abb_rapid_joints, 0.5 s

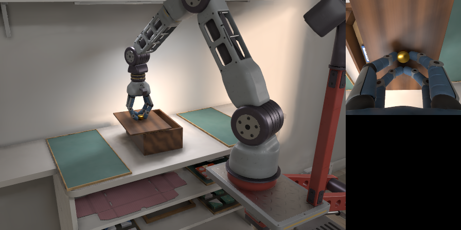R joints 68 26 106 0 48 -64, 497 -488 131, 0 0 -100, 100 -6 0, 21, tips 18 -18 147, 18 18 147, -18 6 143, -18 -6 143. Torso joints 359. Base. Camera 953 686 601, -43 -83 -35, -89 46 0
MoveAbsJ [68.0,25.7,106.2,0.1,48.0,-64.4], vmax, fine, tool0;
g_MoveTo 20.6;
Set_thumb [18.3,-18.1,146.7];
Set_index [18.4,18.5,146.7];
Set_middle [-18.4,5.9,142.5];
Set_ring [-18.4,-6.4,142.6];
Set_torso [358.9];
Set_base [0.0,0.0,0.0];

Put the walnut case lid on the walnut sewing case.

MoveAbsJ [74.1,26.0,106.0,-0.3,48.2,-70.2], vmax, fine, tool0;
g_MoveTo 5.5;
Set_thumb [18.3,-5.0,141.6];
Set_index [18.4,0.4,139.7];
Set_middle [-18.4,0.8,140.3];
Set_ring [-18.4,-1.0,140.2];
